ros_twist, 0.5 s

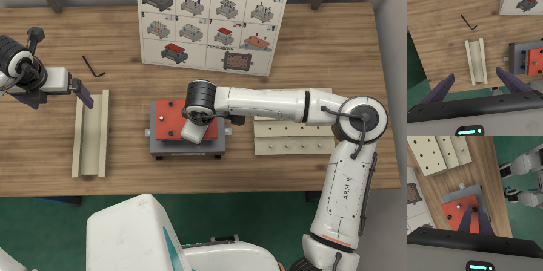R 427 -75 159, 0 0 -100, -85 52 0, 18. L 521 269 237, 0 0 -100, -10 -100 0, 128. Base. Camera 178 -46 1104, 25 -3 -97, -12 -99 1

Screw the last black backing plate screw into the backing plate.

right_twist: {linear: {x: 0.000, y: 0.000, z: 0.000}, angular: {x: 0.00, y: 0.00, z: -0.50}}
right_gripper: {position: 0.009}
left_twist: {linear: {x: 0.000, y: 0.000, z: 0.000}, angular: {x: 0.00, y: 0.00, z: 0.00}}
left_gripper: {position: 0.128}
cmd_vel: {linear: {x: 0.000, y: 0.000}, angular: {z: 0.000}}
